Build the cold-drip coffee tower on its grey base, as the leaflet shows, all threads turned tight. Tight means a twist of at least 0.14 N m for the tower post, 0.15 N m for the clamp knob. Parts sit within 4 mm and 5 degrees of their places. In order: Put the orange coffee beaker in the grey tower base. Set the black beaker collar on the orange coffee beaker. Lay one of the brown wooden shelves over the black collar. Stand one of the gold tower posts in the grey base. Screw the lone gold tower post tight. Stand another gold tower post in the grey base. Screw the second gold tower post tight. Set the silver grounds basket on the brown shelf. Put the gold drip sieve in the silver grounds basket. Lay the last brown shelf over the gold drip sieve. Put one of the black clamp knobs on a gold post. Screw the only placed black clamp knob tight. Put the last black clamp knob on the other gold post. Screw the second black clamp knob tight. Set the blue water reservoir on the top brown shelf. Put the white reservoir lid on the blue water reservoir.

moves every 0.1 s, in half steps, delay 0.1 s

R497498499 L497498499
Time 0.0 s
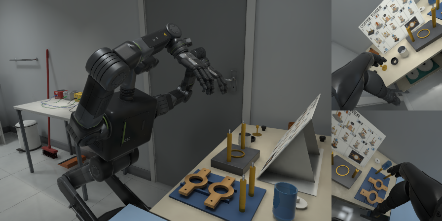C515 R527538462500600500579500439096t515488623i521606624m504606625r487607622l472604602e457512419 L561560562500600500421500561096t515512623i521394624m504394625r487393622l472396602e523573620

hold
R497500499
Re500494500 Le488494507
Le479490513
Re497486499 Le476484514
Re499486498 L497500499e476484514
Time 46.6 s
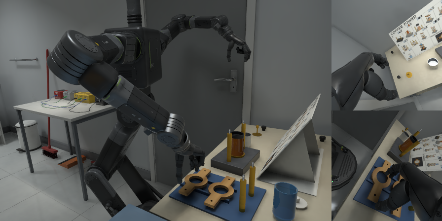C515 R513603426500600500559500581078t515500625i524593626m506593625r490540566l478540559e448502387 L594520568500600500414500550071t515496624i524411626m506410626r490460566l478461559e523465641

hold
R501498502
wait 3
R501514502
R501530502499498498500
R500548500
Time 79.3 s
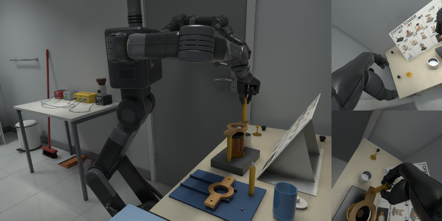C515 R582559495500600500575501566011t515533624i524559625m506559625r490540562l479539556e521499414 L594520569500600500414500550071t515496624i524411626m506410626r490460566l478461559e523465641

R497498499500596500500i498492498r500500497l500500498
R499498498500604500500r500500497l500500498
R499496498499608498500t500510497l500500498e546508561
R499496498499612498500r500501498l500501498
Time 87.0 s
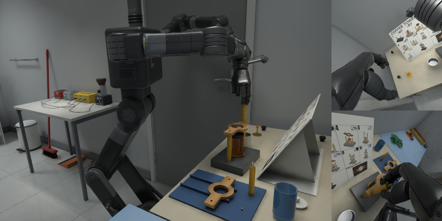C515 R582560495501600499479499402010t514533624i524558625m506558625r490543556l478542551e541497460 L594520569500600500414500550071t515496624i524411626m506410626r490460566l478461559e523464641

Rt503511497i499496498m500497498
R498496497501498502500t501504499i499498499m500499499
R498496497501494502500t500499500i500501500m500501500
R498498497503484501500t500499500i500501500m500501500
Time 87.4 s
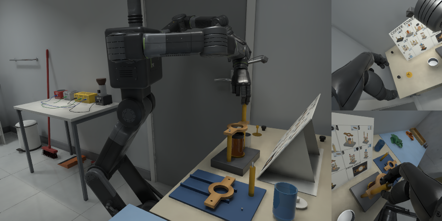C515 R582560495500600499479499402012t514532624i524559625m506558625r490543556l478542551e541497460 L594520569500600500414500550071t515496624i524411626m506410626r490460566l478461559e523464641

R498498497502468499500t500499500i500502500m500502500
R499498498502438499500t500499500i500503500m500503500e495462475
R497498499500410500500t500496499i500506500m500506500r500499501l500500501
R496498498498394501500t501496499m500506500r500497503e485448448
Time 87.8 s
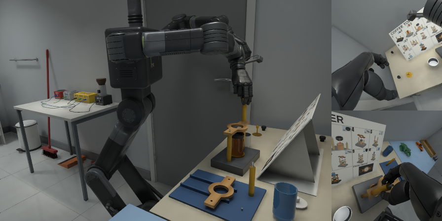C515 R582560495501600500507500400017t513530624i524562625m506561625r490543556l478542551e540495457 L595520569500600500414500550071t515496624i524411626m506410626r490460566l478461559e523464641

R496498498501386502500t501497500r500498506l501498505e479472426
R496498498501386502500t501500500r500499506l500499503
R497498499500388500500r500500503l501497504
R497498499500388500500t501501500r500500502l501498503e463480419
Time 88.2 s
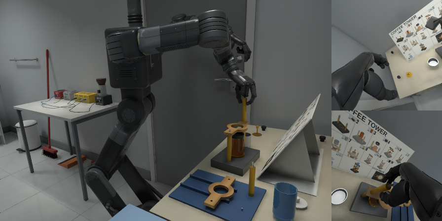C515 R582560495500600500573500431025t514527624i524566625m506566625r490540562l478540555e537488444 L594520569500600500414500550071t515496624i524411626m506410626r490460566l478461559e523464641

R497498499500388500500r500500502l501499504
R497498499500386500500r500500502l500500502e453488417
R497498499502388499500r500500502l500501501
R498496497502396499500e459488443
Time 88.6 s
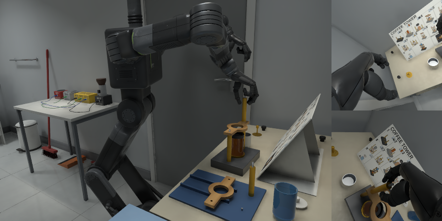C515 R582560495500600499600500499024t515527624i524566625m506566625r490540565l479538559e529485428 L594520569500600500414500550071t515496624i524411626m506410626r490460566l478461559e523464641

R498498497503404501500
R501496497503414501500
R501498497503424501500
R502496499502432499500
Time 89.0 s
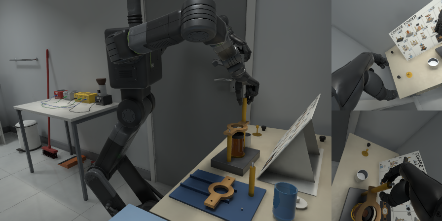C515 R581560495500600499582501557024t515527624i524566625m506566625r490540566l479539559e523483419 L594520569500600500414500550071t515496624i524411626m506410626r490460566l478461559e523465641

R501498497502436499500e495538484
R500498500502430499500e501588483
R499498498500424500500e504614491
R496498498500424500500e509612507
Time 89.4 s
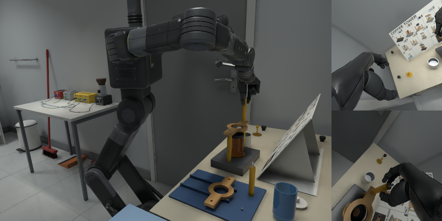C515 R582560495500600500550500587024t515527624i524566625m506566625r490540566l479539559e522489417 L594520569500600500414500550071t515496624i524411626m506410626r490460566l478461559e523464641

R496498498500446500500
hold
hold
hold
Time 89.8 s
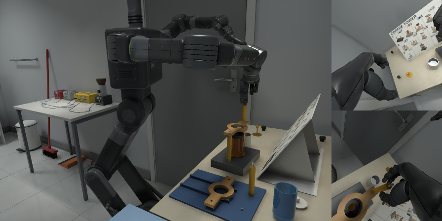C515 R582560495500600500522500598024t515527624i524566625m506566625r490540566l479539559e523504418 L595520569500600500414500550071t515496624i524411626m506410626r490460566l478461559e523465641

hold
Rt500503500i500496500m500496500
hold
Rt500503500i500496500m500495500
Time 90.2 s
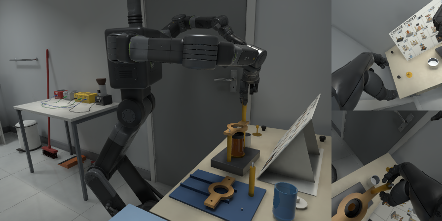C515 R582560495500600500522500598020t515529624i524564625m506564625r490540566l479539559e523504418 L594520569500600500414500550071t515496624i524411626m506410626r490460566l478461559e523465641

R498498497500502500500t500503500i500496500m500495500
Ri500496500m500495500
R498498497500506500500t500503500i500496500m500499500
R496498498500524500500t500503501i500501500m500501500
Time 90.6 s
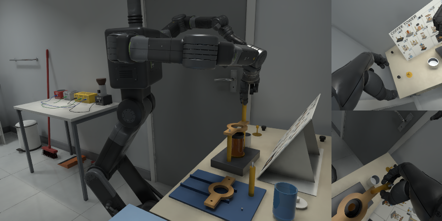C515 R582560495500600500523500597013t515532624i524560625m506560626r490540566l479539559e523503418 L594520569500600500414500550071t515496624i524411626m506410626r490460566l478461559e523465641

R496500498500544500500t500501500i499499500m500497499
R496500498502564499500t500505498i499496499m500494498r500500499l500500499
R499498498502574499500t501507497i499494498r500500497l501500497
R497498499500578500500t501508497m499494497e492476491
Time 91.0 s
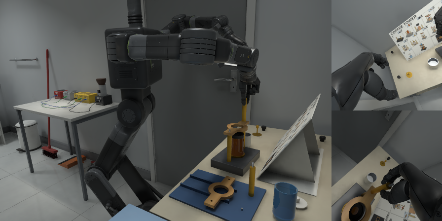C515 R582560495500600500551500586012t515533624i524559626m507560626r490540565l479539559e522500415 L594520569500600500414500550071t515496624i524411626m506410626r490460566l478461559e523465641

R496498498500580500500t501509497i499495498m499494497r500500497l501501497
R498498497500582500500t501510497i499494498m500493497r500500497
R498496497499588498500l500500498
R499496498499598498500r500500497l500500498
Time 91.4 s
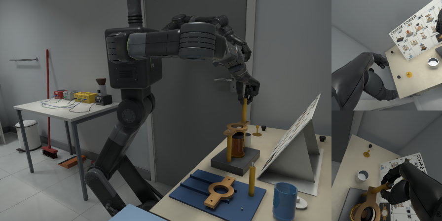C515 R582560495499600500587501550010t515534623i524559625m506559625r490540561l479540555e521497415 L594520569500600500414500550071t515496624i524411626m506410626r490460566l478461559e523465641

R499496498499608498500i498494498l500500498e543510556
R499496498502614499500r500501497l500501498
R499496498502616499500e553510585
R498496497500616500500
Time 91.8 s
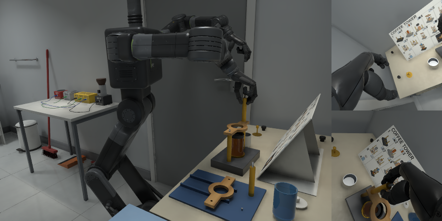C515 R582560495500600500598500482011t515533624i524558625m507558625r490541558l479540552e528499424 L594520569500600500414500550071t515496624i524411626m506410626r490460566l478461559e523464641

R498496497498616501500t502511497m499495498r499501499l500501499e547516598
R496498498498616501500e541494596
R496498498498616501500e535458598
R496496498497614499500r500501499e529440599
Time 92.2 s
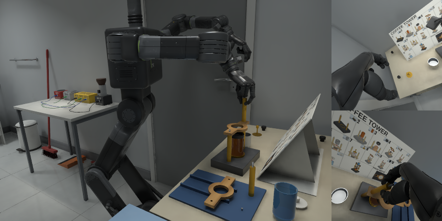C515 R582560495500600501559501419011t515533624i524558625m506558625r490542557l478542551e536502440 L594520569500600500414500550071t515496624i524411626m506410626r490460566l478461559e523464641

R498496497499614498500e520468588 Le500494500
R498496497499614498500
R496496498500598500500
R496496498500558500500
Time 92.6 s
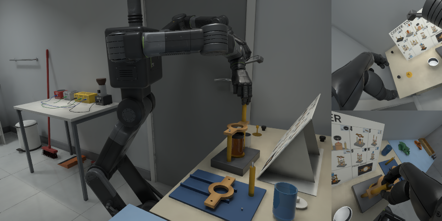C515 R582560495500600500489500401011t515532624i524558625m506558625r490542556l478542551e540496457 L594520569500600500414500550071t515496624i524411626m506410626r490460566l478461559e523464641

R496496498500524500500
hold
hold
R498496497502498499500t501510497i499496499m500497499
